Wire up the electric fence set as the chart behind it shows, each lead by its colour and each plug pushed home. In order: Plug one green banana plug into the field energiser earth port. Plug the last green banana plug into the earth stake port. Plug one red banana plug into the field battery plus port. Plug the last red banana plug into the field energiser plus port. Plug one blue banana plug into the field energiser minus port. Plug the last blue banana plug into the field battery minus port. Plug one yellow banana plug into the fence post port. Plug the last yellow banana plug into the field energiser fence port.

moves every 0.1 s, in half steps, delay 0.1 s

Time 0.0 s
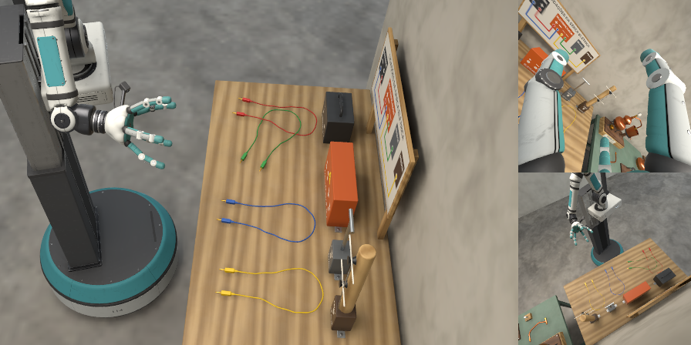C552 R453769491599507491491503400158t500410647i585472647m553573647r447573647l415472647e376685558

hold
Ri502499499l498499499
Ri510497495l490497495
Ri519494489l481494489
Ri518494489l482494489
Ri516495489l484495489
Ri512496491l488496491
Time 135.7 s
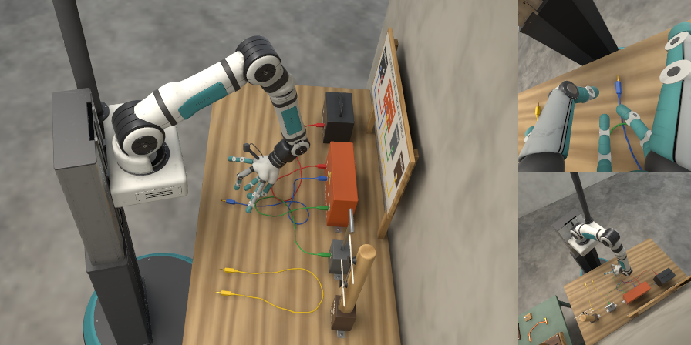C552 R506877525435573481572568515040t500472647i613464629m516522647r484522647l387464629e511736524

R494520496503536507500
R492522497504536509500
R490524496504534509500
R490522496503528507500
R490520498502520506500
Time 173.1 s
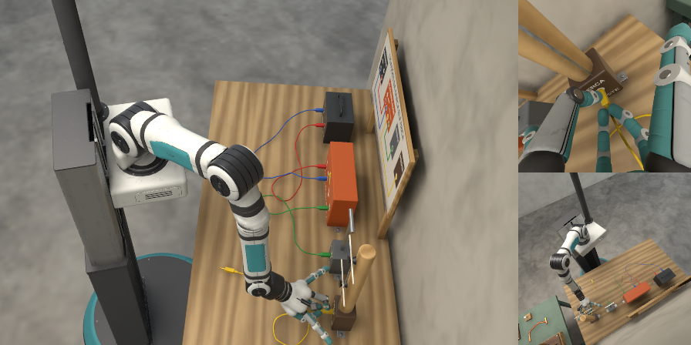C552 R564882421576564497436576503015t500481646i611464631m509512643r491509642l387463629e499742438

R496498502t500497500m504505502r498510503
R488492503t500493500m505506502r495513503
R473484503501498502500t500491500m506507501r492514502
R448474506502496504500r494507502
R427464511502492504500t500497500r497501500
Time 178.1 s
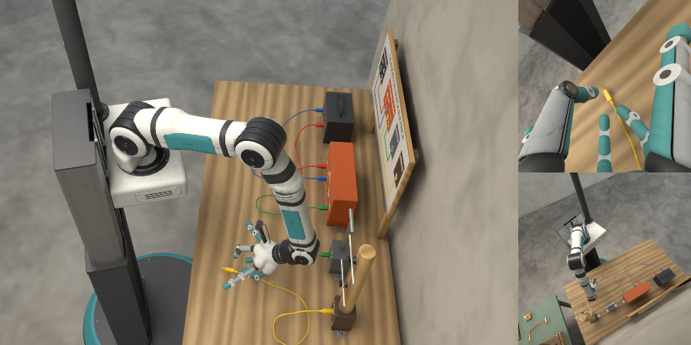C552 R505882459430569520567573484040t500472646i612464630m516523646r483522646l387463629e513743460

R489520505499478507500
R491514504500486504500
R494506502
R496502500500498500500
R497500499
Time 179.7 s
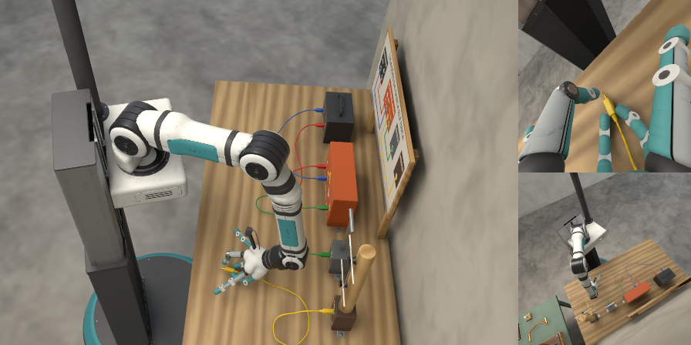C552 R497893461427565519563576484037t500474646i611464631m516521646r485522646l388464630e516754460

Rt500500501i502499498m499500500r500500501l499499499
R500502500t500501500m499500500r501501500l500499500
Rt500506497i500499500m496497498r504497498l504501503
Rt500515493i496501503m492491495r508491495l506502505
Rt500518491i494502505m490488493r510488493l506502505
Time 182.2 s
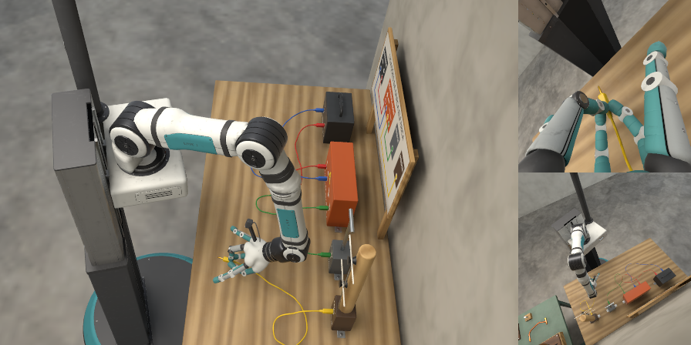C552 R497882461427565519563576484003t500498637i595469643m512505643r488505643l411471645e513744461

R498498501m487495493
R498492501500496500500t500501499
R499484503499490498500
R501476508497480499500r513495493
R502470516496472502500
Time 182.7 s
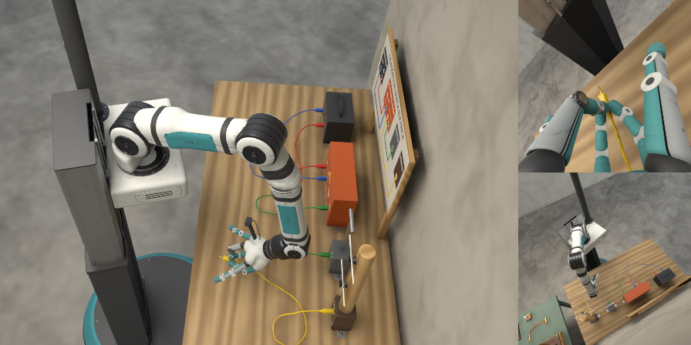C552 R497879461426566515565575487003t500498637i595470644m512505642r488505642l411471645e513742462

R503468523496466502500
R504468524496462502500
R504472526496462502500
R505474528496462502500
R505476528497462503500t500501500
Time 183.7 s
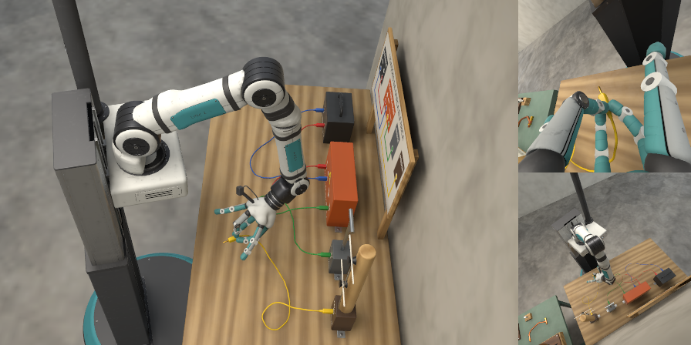C552 R501866473434563459557578527003t500498638i595470644m512505642r488505642l411471645e514729496

R505484528496462502500
R505484528496462502500
R505486528497462503500
R507486527497462503500
R507486527496462502500
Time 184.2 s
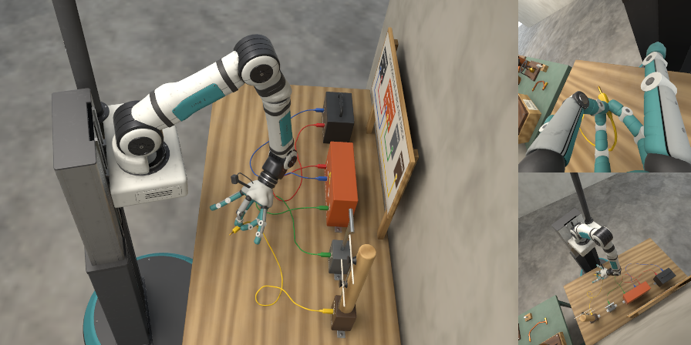C552 R503862481452560436542580543003t500498638i595470644m512505642r488505642l411471645e509726512

R505486528496462502500
R505488528497462503500
R507488527497462503500
R509488527499462503500
R509490527499462503500
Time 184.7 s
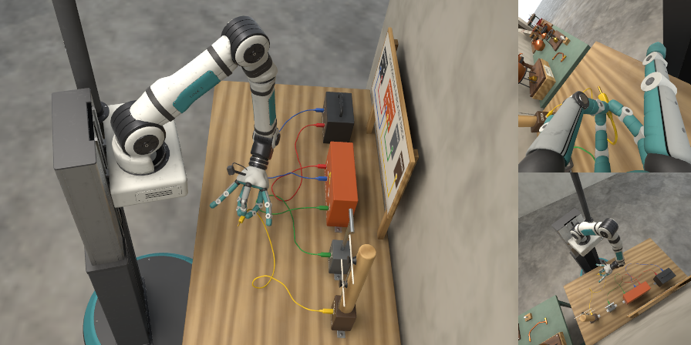C552 R506859489477557421523582552003t500498638i595470644m512505642r488505642l411471645e503724527

R509490527496460502500
R507490527496460502500m485495492
R510490528497462503500t500500499r515496492
R510490528497462503500t500500499
R512492528497462503500t500500501
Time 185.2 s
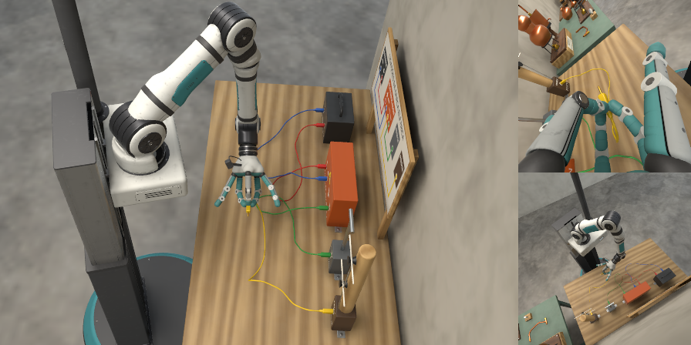C552 R510856497506554416500584554003t500497637i595470644m512505642r488505642l411471645e494722538

R512492528497462503500t500500501m485496492r515496493
R512494530497462503500
R514494529496462502500
R514494529499460503500
R517496530499460503500
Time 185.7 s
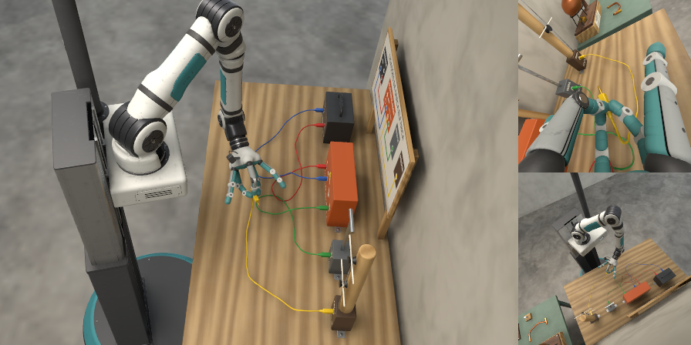C552 R514855505534552422479586547003t500497638i595470644m512505642r488505642l411471645e486721546

R519498531497462503500r515496492
R520498533497462503500
R522500532500462504500
R523502529500462504500
R528504530500462504500
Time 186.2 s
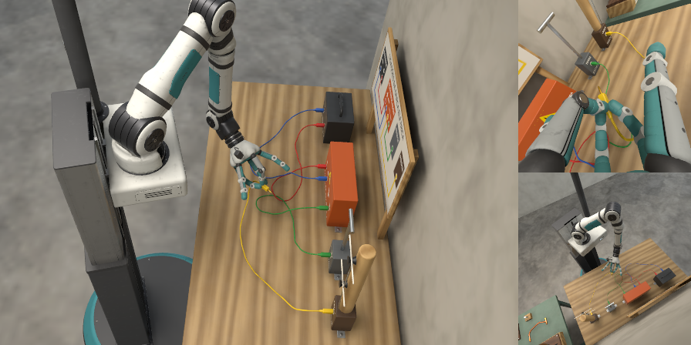C552 R521855515558553438460585535003t500497638i594470644m512505642r488505642l411471645e481720550

R529508529500464504500
R530512526502466506500
R534514525502468506500
R535516522502470506500
R536518520504472505500
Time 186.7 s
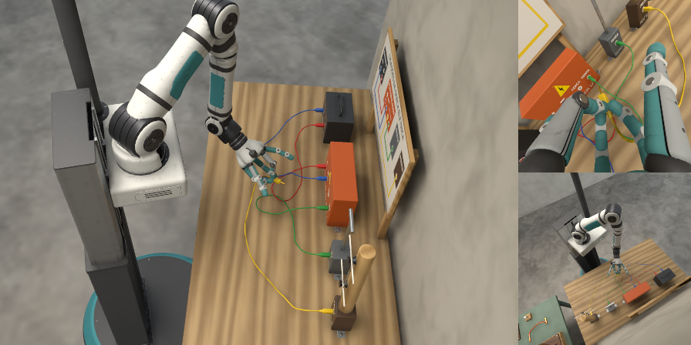C552 R530858524572556459447582520003t500497638i594470644m512505642r488505642l411471645e483721548

R537522515504474505500m484496492
R539526510504474505500r516496492
R540530507504476505500
R543532504504478505500
R546536501506480504500
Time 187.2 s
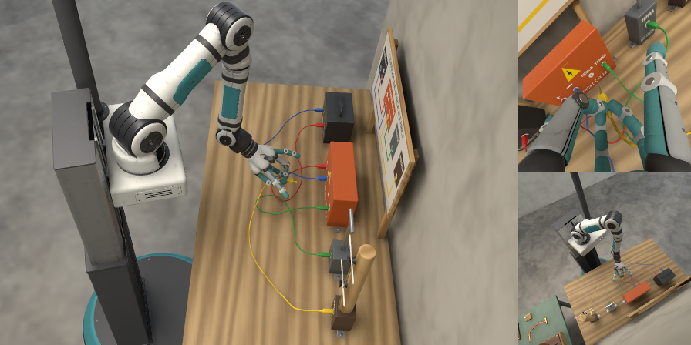C552 R542866529576561478440579509003t500497638i594470644m512505642r488505642l411471645e493725543

R549540497506482504500
R552546494505482502500
R555548492507484501500
R551544492506488500500
R542538491504490498500
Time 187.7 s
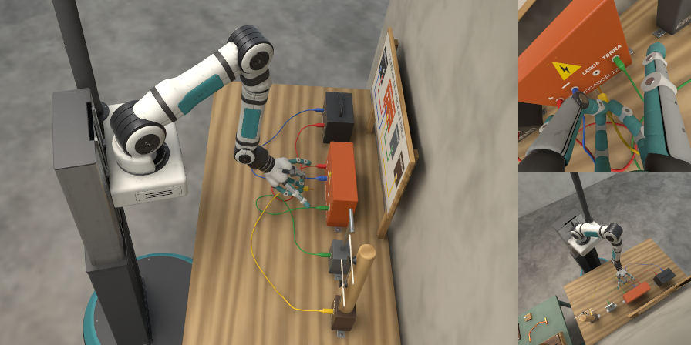C552 R556878529577564493437577503003t500497638i594470644m512505642r488505642l411471645e506735533

R527524493
R514510496502498499500
hold
hold
R498498496
hold
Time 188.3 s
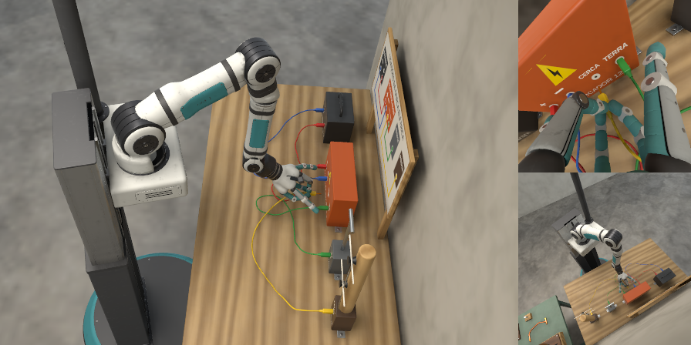C552 R561883528578563497437578501003t500497638i594470644m512505642r488505642l411471645e511742529

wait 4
R498498496
hold
hold
hold
R505498496501498502500m483496491
R508496494r517497492
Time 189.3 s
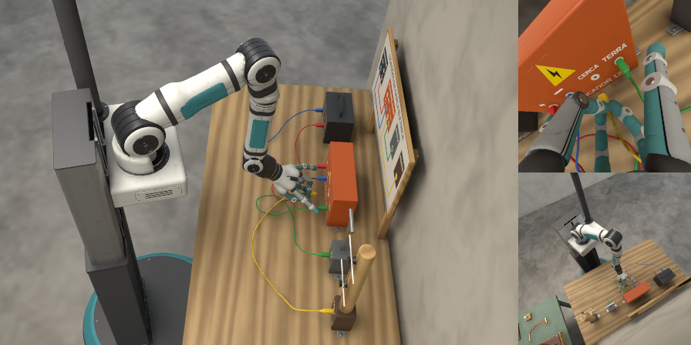C552 R562883528577563497437577501003t500497638i594470644m512505642r488505642l411471645e511742529

R514496492501498502500
R518496492501496502500
R519496494
R516496496
R514498498
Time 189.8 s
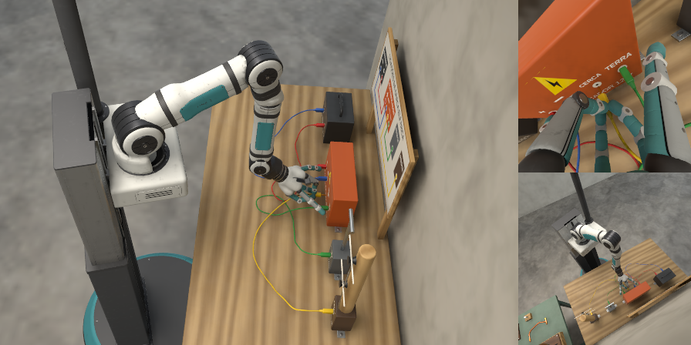C552 R566883527576565499435576500003t500497638i594470644m512505642r488505642l411471645e512741525

R512498497
R509498496500504500500
R510498498500506500500
R508498499t500499501
R507498497
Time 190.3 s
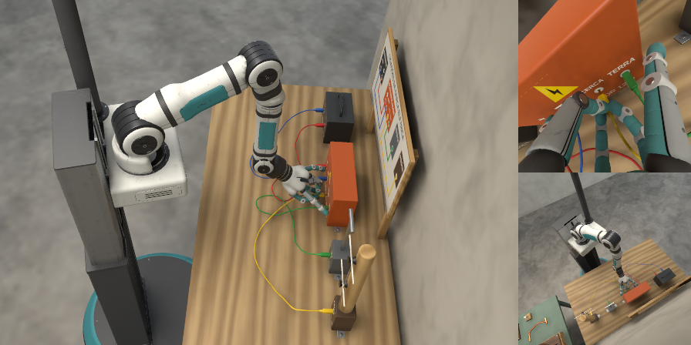C552 R569883527576565497435576502003t500497638i594470644m512505642r488506642l411471645e512741525

hold
Rr517495491
Rm483497492
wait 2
R506498500501502493500
R509498501500504489500
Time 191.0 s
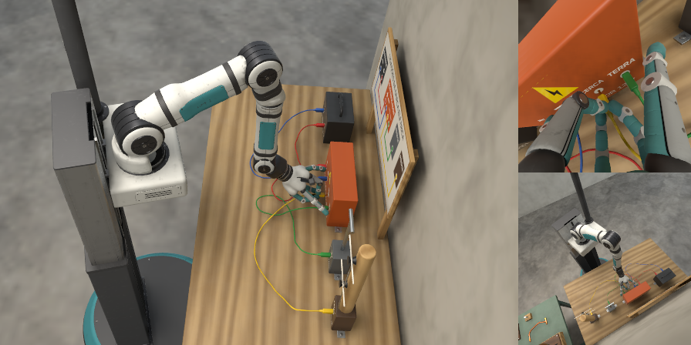C552 R569883527576565497435576501003t500497638i594470644m511505642r488506642l411471645e512741524

hold
R504498498r516495492
R503498497501500497500
hold
hold
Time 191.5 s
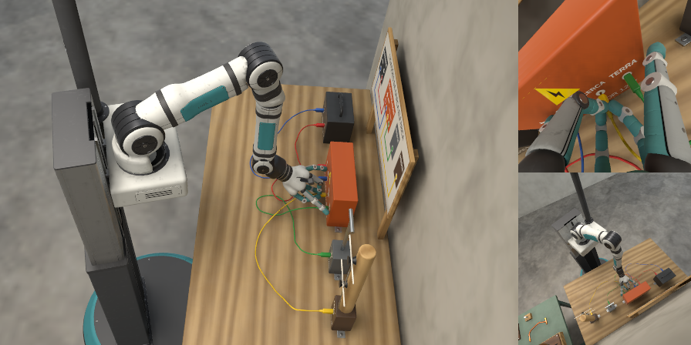C552 R570883527579561496439579502003t500497639i594470644m511505642r488506642l411471645e513743526

R501496497500500500500m483498492r516496492
R499494498501500502500i504498497m490496495r508494495
R495492498502500504500i501499499m496499498r504499498
R490490498500500504500i501500500m500500499r500501500
R486490497500500504500t500499500m500501500
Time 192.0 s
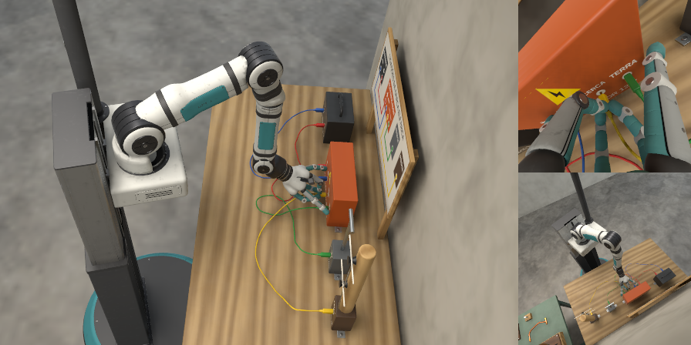C552 R570883527578563497437578503004t500496639i594469644m512505643r487505643l411471645e512742525

R484494498t500500499i502500499m499500500
R486500497t500500499m499500500
R490502498t500494504i508497494m499503502r501503502l489496494
R493502499t500490506i511496492m499506503r502505503l484495491
Rt500489506i513495490m499507503r501506503l484495490
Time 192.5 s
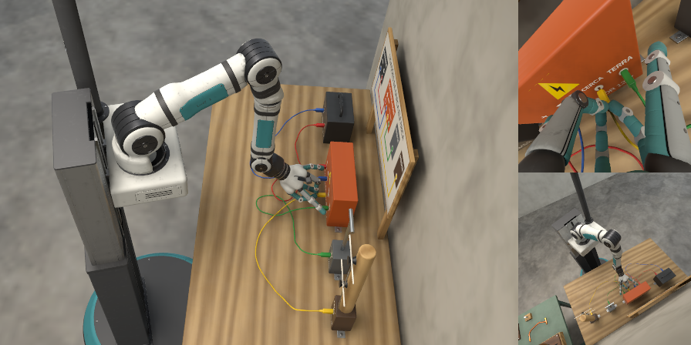C552 R567882527577564496436577503006t500495639i596469643m512506643r488507643l409471644e512740526

Rt500492504i511496491m500506502r501504502l488496491
Rt500497503i510497491m499503502l490496491
Rt500502502m497499501r503498501
hold
Rt500502500m498498500r502498500
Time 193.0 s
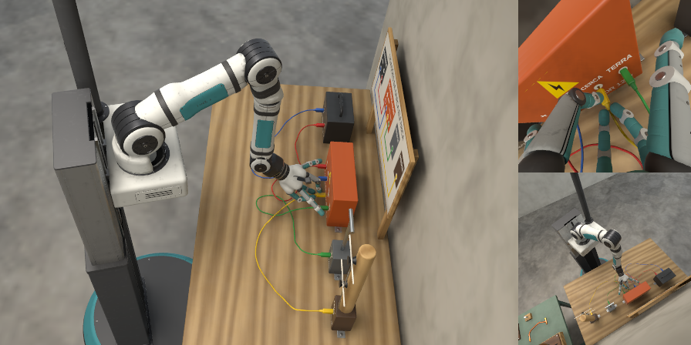C552 R567882527577564496436577503017t500484647i608465634m510513647r490513646l389464631e511740526

Rt500503498i504499496m498497498r502498498l500501501
Rt500510495i501499499m493491495r506492495l503501503
R501498497t500515492i498500502m490488492r509489492l506502505
R503498497t500513492i496501503m490489492r509490492l506502505
R509496496t500507495i495502504l506502505
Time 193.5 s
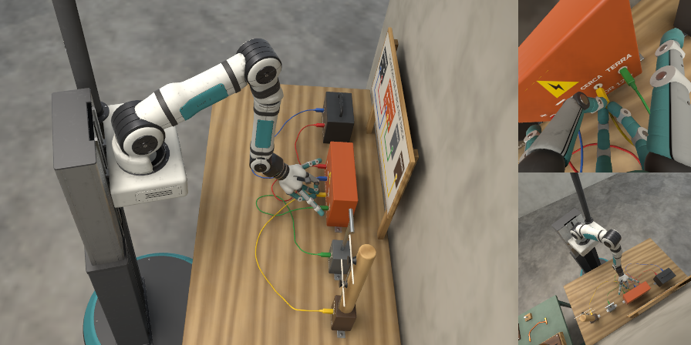C552 R566882527576564496436577502002t500495642i607465634m508507645r491507645l390464632e511740526

R514494496t500491505i506498495m499503502r502503502l495498496
R516490498m499504502r502504503
R519490499t500495503m498501500r503502500l495499495
R521490498t500497502i504499496m499500500r503499500l498500498
R524488496t500498501m498498499r503497499
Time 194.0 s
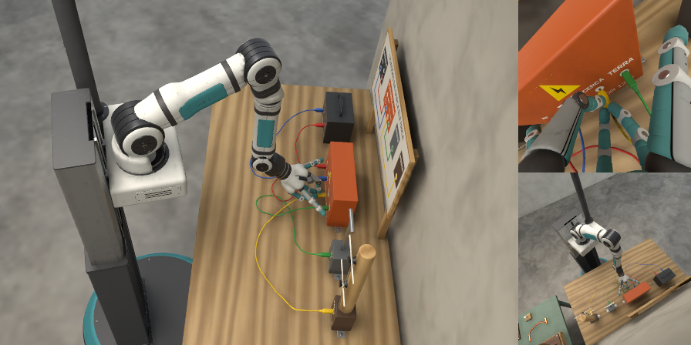C552 R568881527576565496435576502011t500490645i610464632m508512647r491513648l389464630e511739525

R527488497i503499497
R532488498i504499496m498494498r504493497
R530490498m498492497r504491496
R519498499i503499497m498491496r505489495
R513502499m498489496r506487494
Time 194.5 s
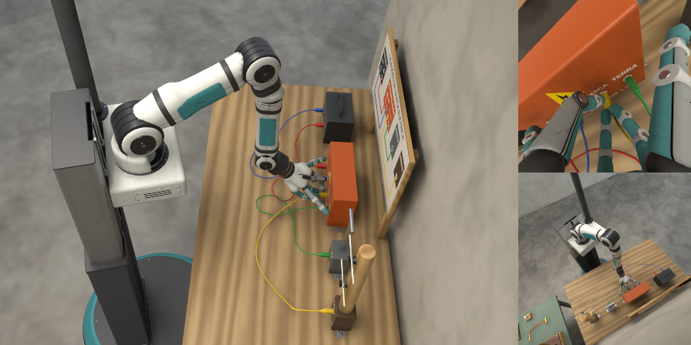C552 R570880527575566497434575502017t500488646i611464631m508516649r490517650l388464630e511737524

R506506500m497489495r506486493
R502506499t500498500m498491495r505489493
R499504498t500496500m500495496r504493494
R497502499t500498500m498496497r505493494
R497500499t500496500m501501498r503497495
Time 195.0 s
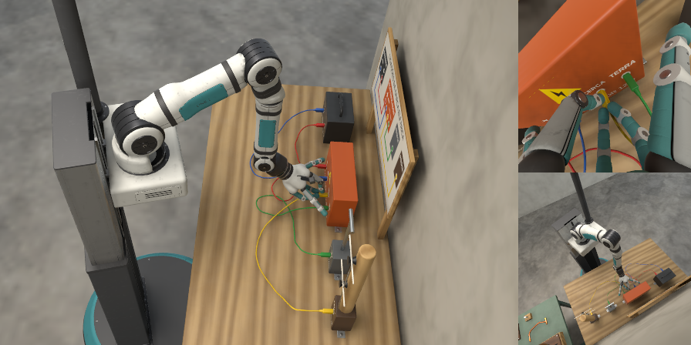C552 R569882527576565497435576502010t500486646i612464630m508508645r491510646l388464630e512739525

R497498497t500496500m502504499r502500496
Rm502506500r501503498
Rm502506502r500505500
Rr499506502
Rm501503502r499506503
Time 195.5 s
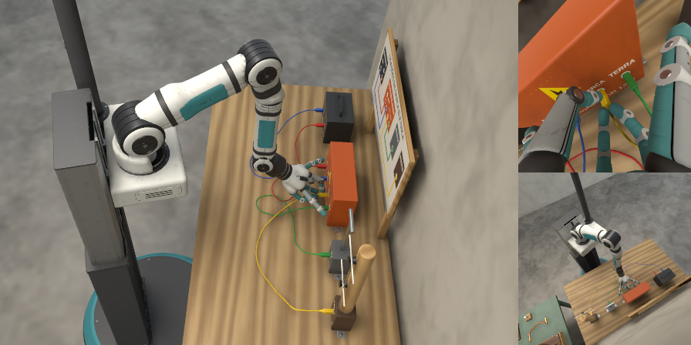C552 R569882527577564496436577503015t500481646i612464630m511512644r492509642l388464630e512740525

R497498499t500497500m502504501r496509504
R488494498t500493500m504506501r493514505
R478486498t500498500m501503500r495511504
R463472500501500502500t500496501m502504501r496505502
R451460501500500504500t500498500
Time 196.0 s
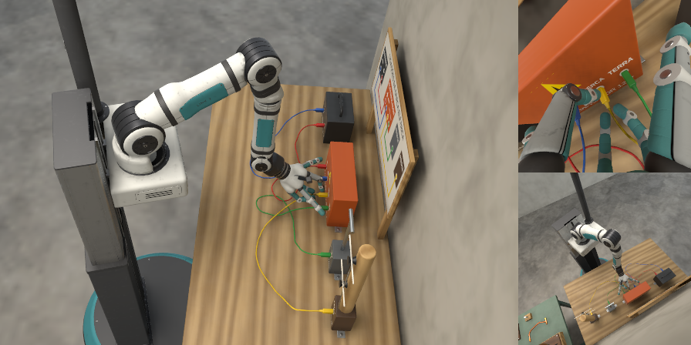C552 R566880527577564496436577503031t500476646i612464630m514518646r487521646l388464630e511739526

R442450500501500513500t500494500m504505500r497502500
R437442500502500521500t500499500m501501500r500499500
R434434502503500527500t500497500m502503500r498502500
R432430502502500532500r499501500
R434430502500500532500t500495500m503504500r497504500
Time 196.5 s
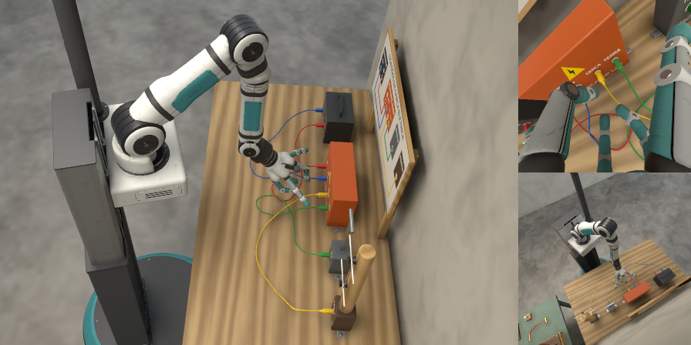C552 R551867528567574497426567503038t500473647i612464630m516522647r484522647l388464630e500719525

R437436500502500532500t500499500m501501500r499501500
R455454501501500523500t500497500m502503500r498503500
R474472500500500515500t500494500m504505500r496505500
R487488499501500508500t500491500m506507500r494507500
R495494498t500489500m507509500r493509500
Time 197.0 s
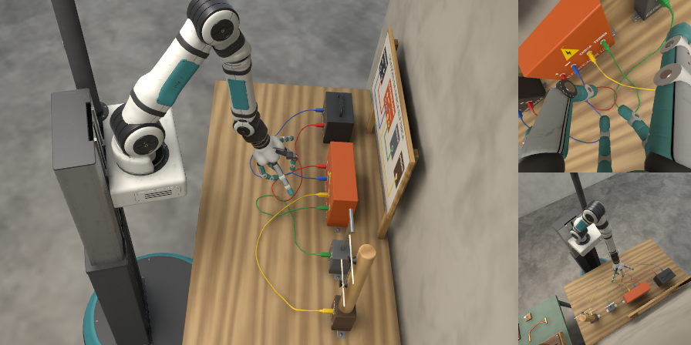C552 R536853528548588498412548503049t500468647i612464630m519526647r481526647l388464629e483700518

Rt500489500m507509500r493509500
Rt500489500m507510500r493510500
Rt500489500m507510500r493510500
Rt500489500m507510500r493510500
hold
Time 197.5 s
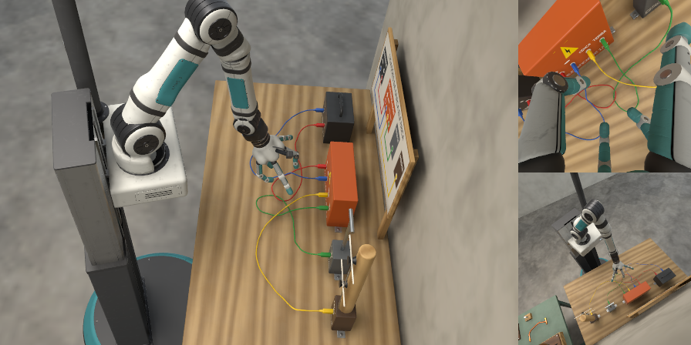C552 R536853529547588498412547504083t500450647i612464630m529540647r471540647l388464629e482699517

hold
hold
hold
hold
hold
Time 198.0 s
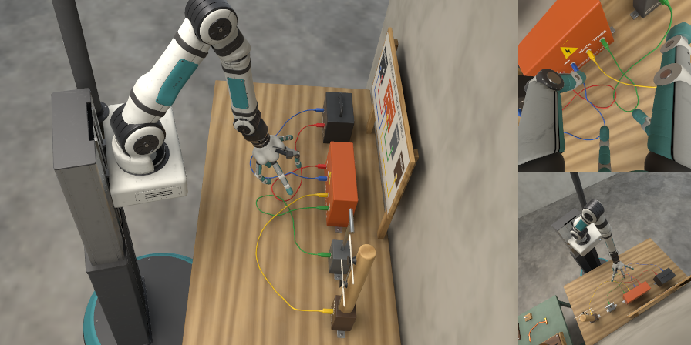C552 R536853529547588498412547504098t500443647i612464630m534546647r466546647l388464629e482699517

hold
hold
hold
hold
hold
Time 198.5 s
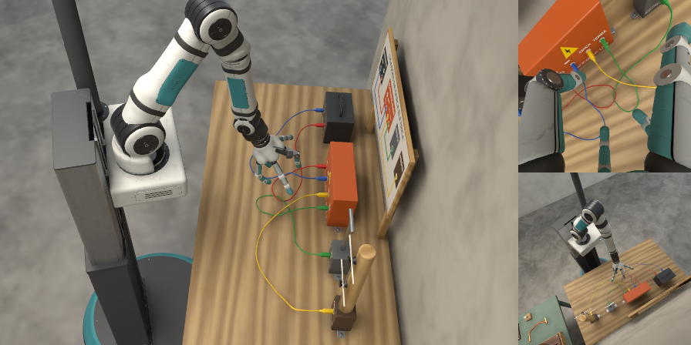C552 R536853529547588498412547504098t500443647i612464630m534546647r466546647l388464629e482699517

done
